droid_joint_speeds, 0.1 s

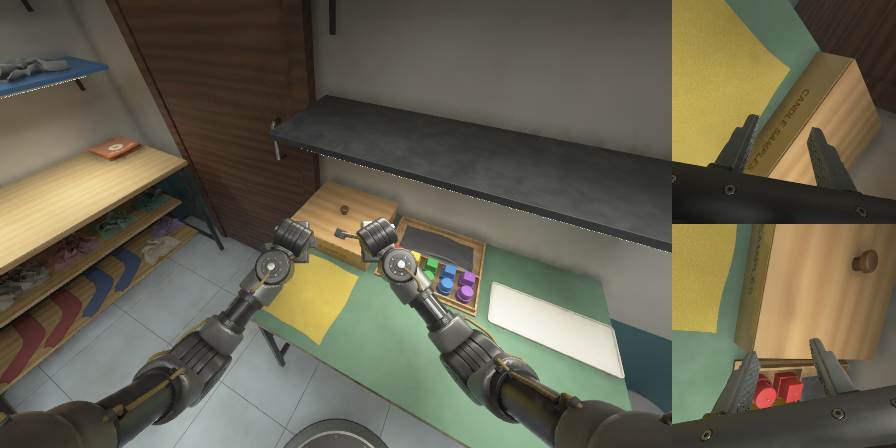R joints 28 4 -35 93 4 -86 -59, 629 -92 908, 57 0 -82, 82 1 57, 53. L joints 28 4 -36 93 8 -86 -62, 628 98 906, 56 0 -83, 83 0 56, 52. Torso joints 818. Base. Head 0 46. Camera 130 1 1515, 70 0 -72, 0 -100 0

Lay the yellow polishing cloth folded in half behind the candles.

[0.01, 0.00, -0.01, 0.00, 0.00, 0.00, 0.01, 0.52, 0.00, 0.00, -0.01, 0.00, 0.00, 0.00, 0.00, 0.53, 0.000, -0.067, -0.001, 0.38, 0.00, 0.00]
